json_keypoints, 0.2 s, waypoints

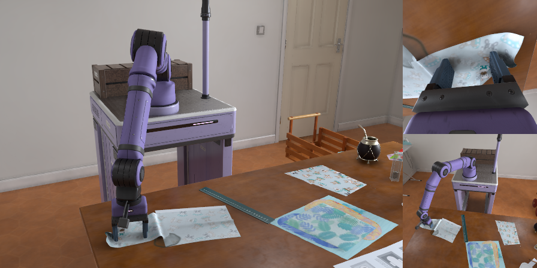R 891 -389 784, 0 -2 -100, -21 -98 3, 71. Camera 1811 -597 1397, -86 40 -32, 43 90 0
{"arm": {"points": [891.2, -385.9, 904.2, 900.3, -344.5, 783.0, 881.1, -433.2, 785.3]}}

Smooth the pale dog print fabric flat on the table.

{"arm": {"points": [891.1, -392.1, 901.6, 900.4, -345.8, 779.9, 878.5, -446.2, 783.5]}}
